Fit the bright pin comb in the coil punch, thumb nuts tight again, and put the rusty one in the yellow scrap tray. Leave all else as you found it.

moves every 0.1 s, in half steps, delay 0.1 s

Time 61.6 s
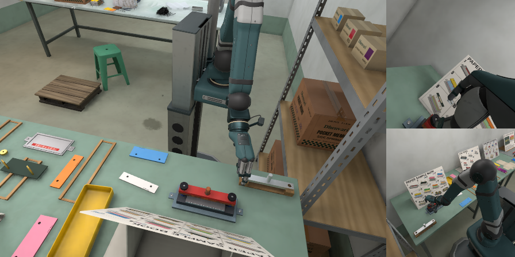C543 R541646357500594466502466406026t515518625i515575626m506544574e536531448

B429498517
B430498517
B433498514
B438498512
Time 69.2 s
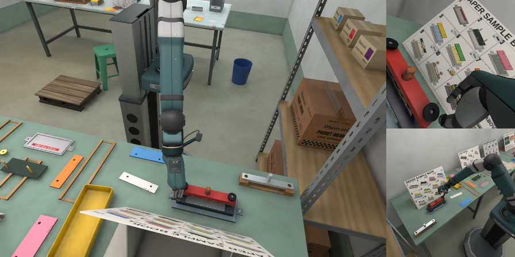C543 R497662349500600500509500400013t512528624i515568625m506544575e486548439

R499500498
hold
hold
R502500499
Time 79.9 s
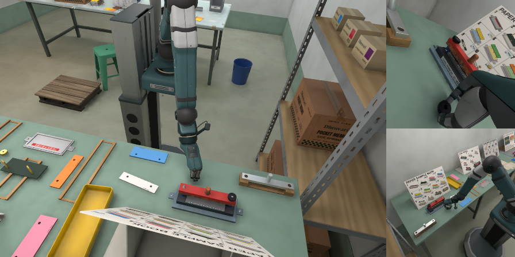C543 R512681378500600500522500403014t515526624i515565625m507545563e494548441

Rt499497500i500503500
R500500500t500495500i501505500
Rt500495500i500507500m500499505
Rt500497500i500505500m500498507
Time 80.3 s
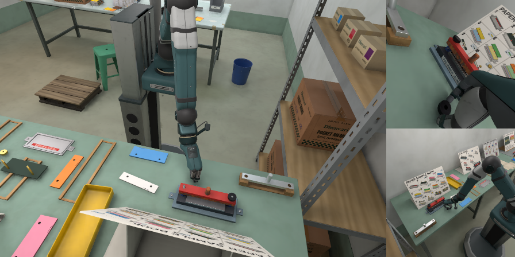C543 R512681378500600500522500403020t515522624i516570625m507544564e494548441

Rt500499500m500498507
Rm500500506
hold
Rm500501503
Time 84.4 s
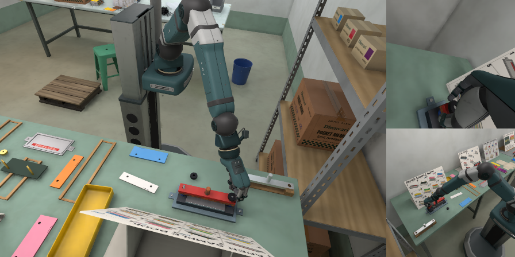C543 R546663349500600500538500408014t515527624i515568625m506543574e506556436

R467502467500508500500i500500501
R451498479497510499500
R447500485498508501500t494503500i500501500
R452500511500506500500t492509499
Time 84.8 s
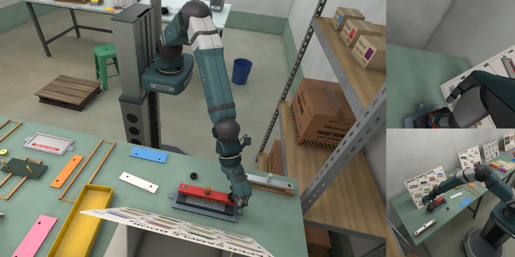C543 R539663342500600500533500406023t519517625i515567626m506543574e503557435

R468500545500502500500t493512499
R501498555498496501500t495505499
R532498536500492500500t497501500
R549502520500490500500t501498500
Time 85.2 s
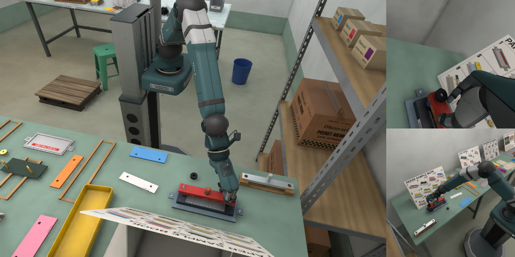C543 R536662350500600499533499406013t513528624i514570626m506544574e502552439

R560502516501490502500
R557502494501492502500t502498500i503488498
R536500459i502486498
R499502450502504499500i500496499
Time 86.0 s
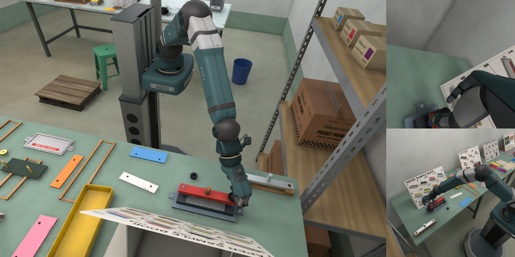C543 R541663343500600500534500406024t522516625i515568625m506543574e503557435

R465500553t493511498
R505498548500496500500t495504499
R542498514500492500500t498500500
R552502512500490500500t501498501
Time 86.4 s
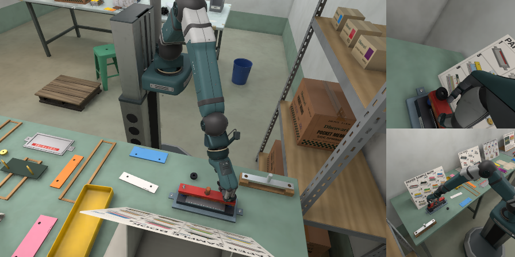C543 R536662349500600500533500406014t513528624i514569626m506543574e502553438

R552502531500490500500
R548500500t501499500i502491499
R538500448i502487498
R499502445500502500500i501495499
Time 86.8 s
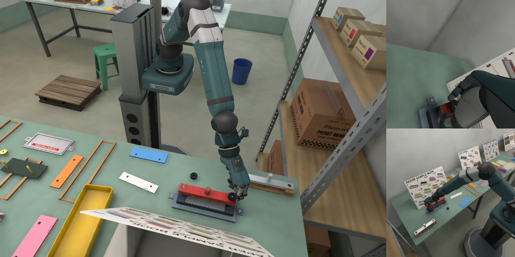C543 R546662349500600500538500407015t515526625i515569626m506543574e506556436

R461502483500506500500i499500500
R448496488500508500500
R455498464500508500500t493502500
R473502460500506500500t493507499i500501500
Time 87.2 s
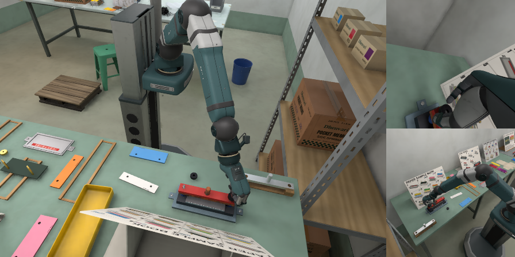C543 R540662343500600500534500406022t519518625i515567625m506543574e503558434

Rt495510498
R500496500t498504499
Rt501501500
R496500506t502499501
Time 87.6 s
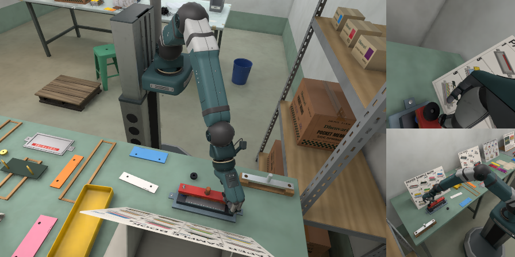C543 R538662339500600500532500405014t513527624i515568625m506543574e502559433

R482500543
R476498577t501499500
R503496556500496500500
R540500515500492500500
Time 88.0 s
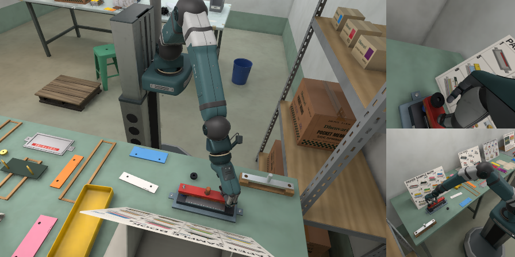C543 R535662349500600500532500405015t515526625i515568625m506544574e501552439

R552504512500490500500
R552502531500490500500
R547498498i502491499
R537500446i502487498
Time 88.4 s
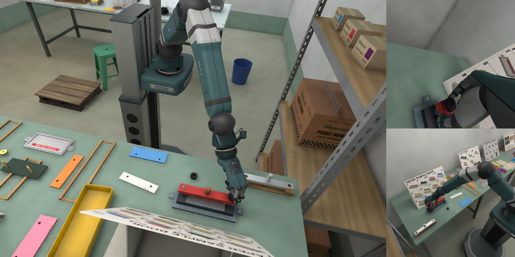C543 R545662351500600499538499408016t515526624i515571626m506543574e505553439

R500504447503504501500i500495499
R464502484502508499500i499500500
R448496488498508501500
R449498471498508501500t493501500
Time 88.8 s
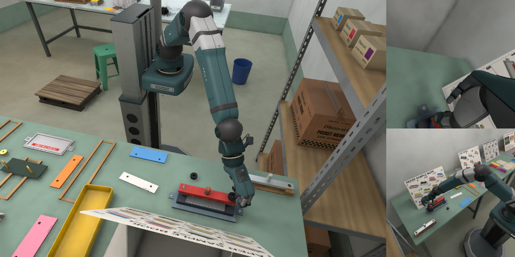C543 R543662345500600501535501406017t522523625i515567625m506543574e504557435

R457500502t492506499i500501500
R468500554t494509498
R503496556498496501500t499503499
R538498520500494500500t501500500
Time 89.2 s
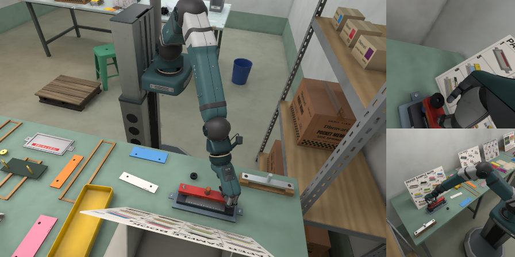C543 R535662349500600500532500405014t513526624i515568625m506543574e501552439

R550504512502492499500
R554502530501490502500i501496500
R548498500501492502500i502491499
R535500447t501500500i502487499
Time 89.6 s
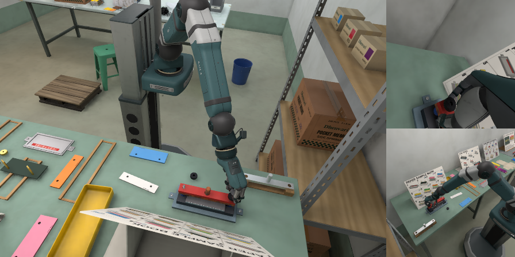C543 R544662352500600500538500408018t514526624i514574626m506543574e505553439

R499504445502504499500i501496499
R464502484500508500500i499500500
R450496488497510499500t496502500i499502500
R454498471497508499500t493502500
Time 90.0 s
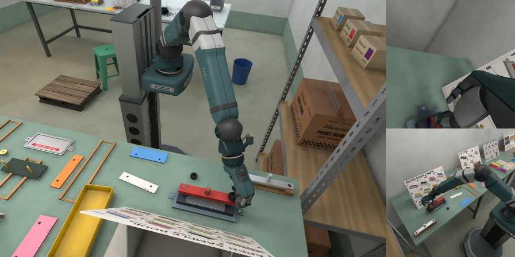C543 R543662345500600501535501406018t522523625i515567625m506543574e504557435

R457500502500506500500t493507499
R466500555t495510498
R501496555498496501500t499503499
R537498518498492501500t501500500
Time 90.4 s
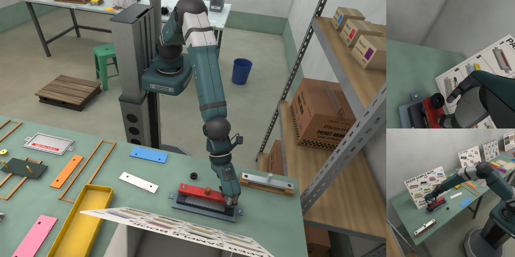C543 R535662349500600500532500405014t513527624i515568625m506544574e501552439

R552504512501490502500
R552502531503490501500i501496500
R548498500i502491499
R535500447i502488499
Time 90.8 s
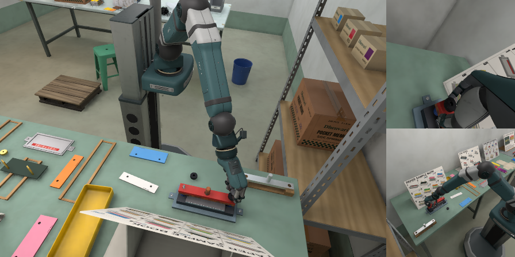C543 R544662352500600500538500407018t515526624i514574626m506543574e505553439

R499504445500504500500i500496499
R463502482500506500500i499500500
R448494488497508499500
R451498470497508499500t493501500i500501500
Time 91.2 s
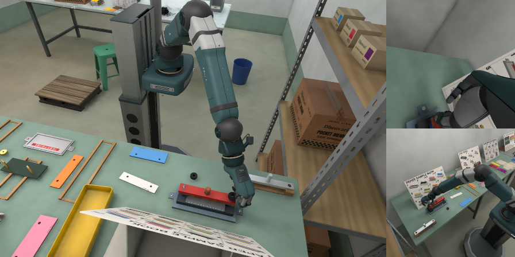C543 R542662344500600500535500406020t521520625i515567625m506543574e504557435

R457502502500506500500t492506499
R467502557t495508499
R502494556498496501500t499503499
R538496520500492500500t501500500
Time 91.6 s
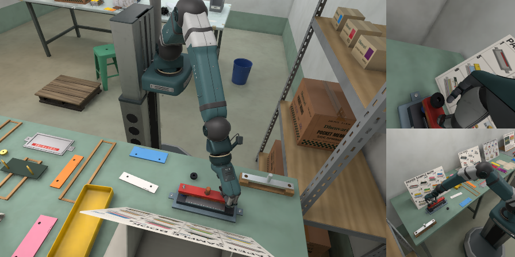C543 R536661350500600499533499406014t513527624i515568625m506544574e501552439

R552504512502490499500t502499500
R549508530503490501500
R546500499i502491499
R532500446i501490499
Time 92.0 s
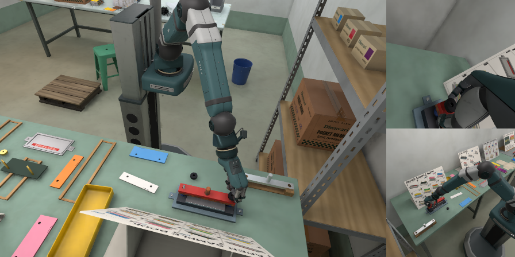C543 R544662352500600500538500408017t515526624i515571626m506543574e505553439

R499504445500504500500i500497500
R464502484500508500500t500496500i499504500
R448496488497510499500
R454498466497508499500t493500500
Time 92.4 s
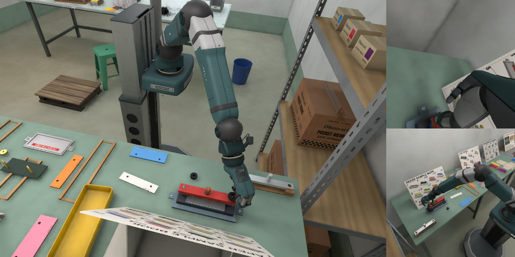C543 R543662345500600501535501406021t519520625i515569625m506543574e503557435

R471502485500504500500
R486500526
R508496541500496500500t501501500
R528498527500494500500
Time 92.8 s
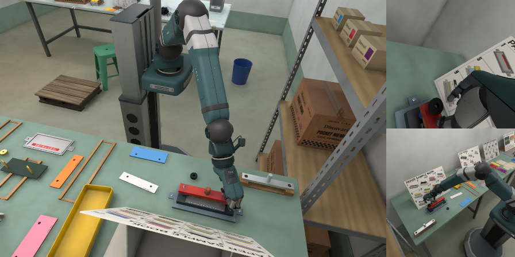C543 R538662345500600500533500406020t514522625i515571625m506544574e502555437

R527502510
R511502504500498500500
hold
hold
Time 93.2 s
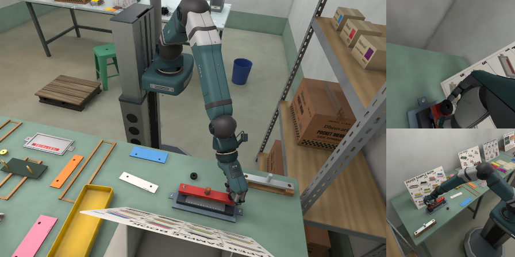C543 R541662347500600500535500406020t515522625i515571625m506544574e503555437

R502500499t500506500i500496500
hold
Rt500506500i500496500
Rt500505500i500496500
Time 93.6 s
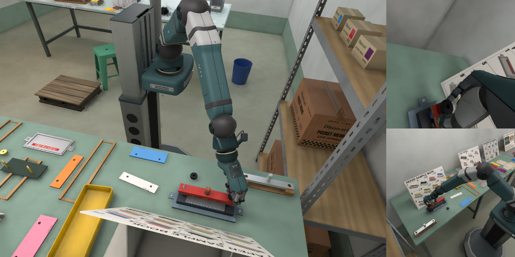C543 R541662347500600500535500406014t515527625i515568625m506543574e503555437

Rt500501500i500499500
Rt501504499i501496499
Rt501509497i501491498m500500497
Rt501512497i501489497
Ri501489497m500500497
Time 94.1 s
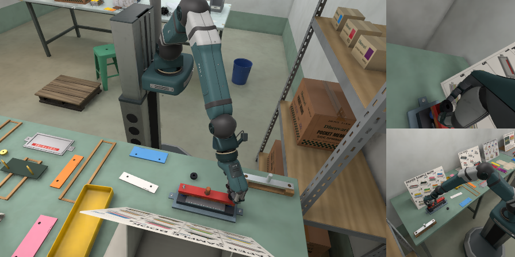C543 R541662347500600500535500406011t515529624i515567625m506544572e503555437

Rt501511497i502488497m500500497
Rm500500497
R500496500m500500497
R500494500
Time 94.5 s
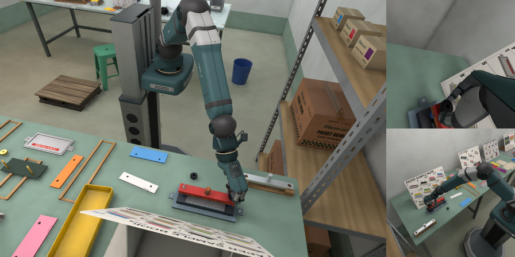C543 R541662347500600500535500406011t515529624i516566625m506544568e503554437

R500492500m500500497
R500490500
R500484500m500500497
R500480500
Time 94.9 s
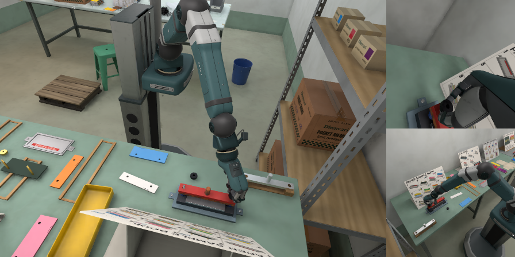C543 R541660347500600500535500406011t515529624i516566625m506544565e503553438

R500486500
R500494500m500501499
hold
hold
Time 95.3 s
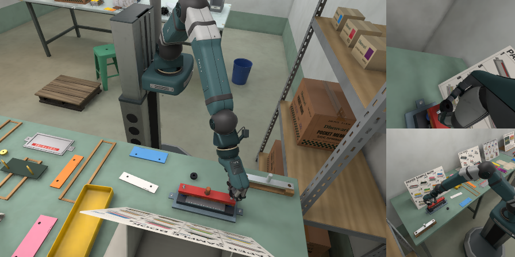C543 R541658347500600500535500406011t515529624i516566625m506544563e503553439

R492498526
R484498551
R476498577
R472504592500498500500
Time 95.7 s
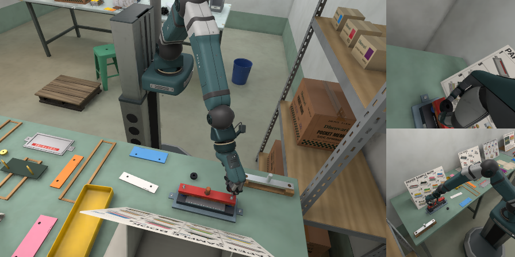C543 R539657356500600500535500406011t515529624i516566625m506545563e501547444

R472524592
R474550582
R482574557
R490586535
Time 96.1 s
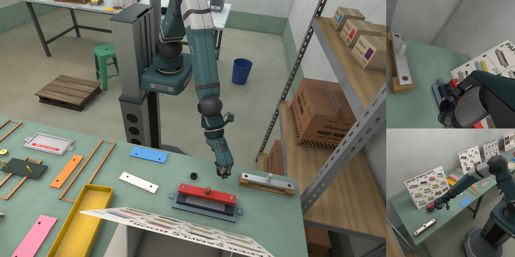C543 R533669373500600499536499407011t515529624i516566625m506545563e500544448

R495574518
R496554511
R498536505
R499526503t501508498i501491498
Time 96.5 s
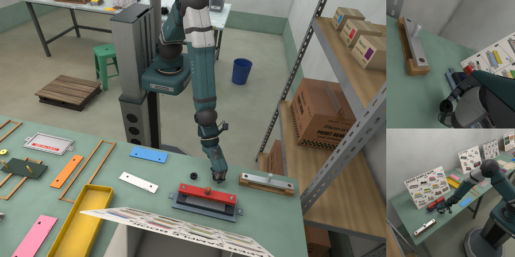C543 R532680375500600500536500407011t515529624i516566625m506545563e503550441

R500514500t500503499i500497499
R500504500t500499500i500501500
Rt500497500i500503500
Rt500495500i500505500
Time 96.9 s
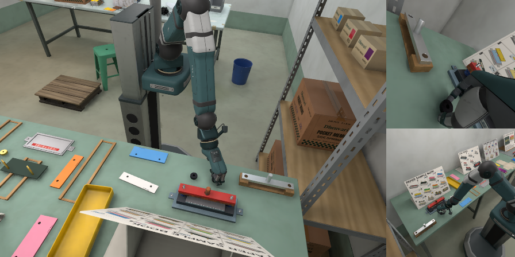C543 R532681375500600500536500407015t515527624i516569625m506545563e503551440

Rt500493500i500505500m500499505
Rt500495500i500502500m500500506
R500500500m500500506
R500498500m500500506
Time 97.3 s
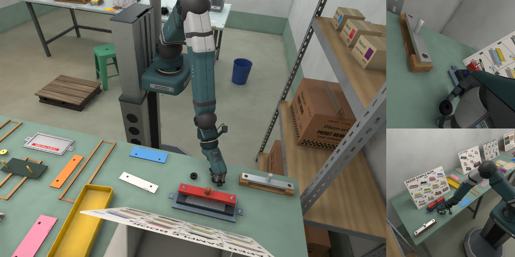C543 R532681375500600500536500407022t515521624i516572625m506544569e503551440

R500482500m500499505
R500464500
R500448500
R500446500
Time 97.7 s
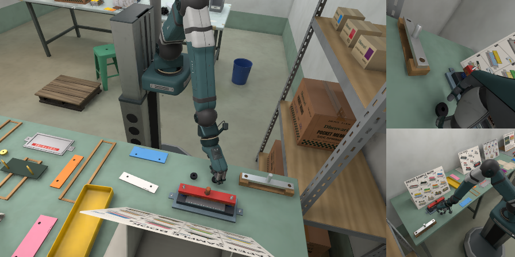C543 R532675375500600500536500407022t515521624i516572625m506543574e502547444

R500454500
R500468500
R500484500i499500500
hold
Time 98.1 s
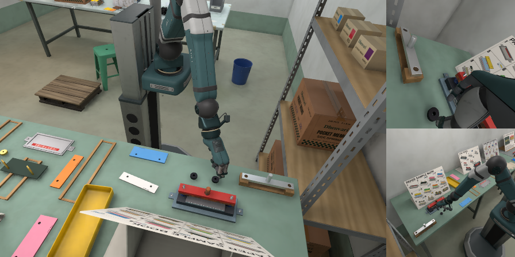C543 R532667375500600500536500407022t515521624i515572625m506543574e500543449

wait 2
Rt500497501i501505501m500500505
Rt500487502i502515502m499503521
Rt500476501i505524501m498524542
Rt500472498i505523499m500555544
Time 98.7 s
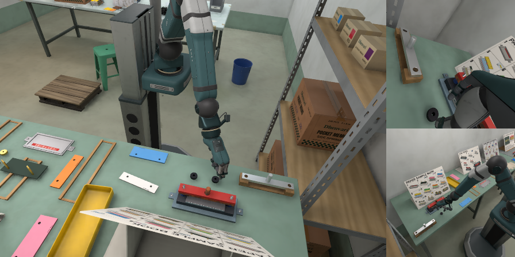C543 R532667375500600500536500407045t515508626i517588628m505547599e500543448

Rt500480497i507517497
Rm502535506
Rm501518500
hold
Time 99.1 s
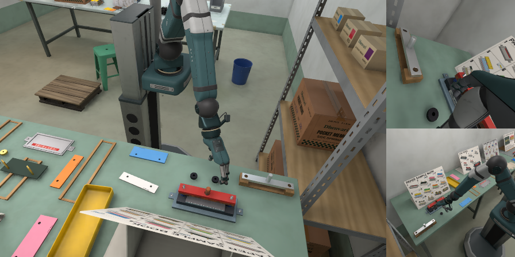C543 R532667375500600500536500407096t515489623i524605625m506599625e500543448

R500494500t500505501i500494501m500492500
R499472498t500516502i500488501
R497446495501504497500t500516501i500488500m500489499
R490434483501514493500t500512500i500490500m500488500
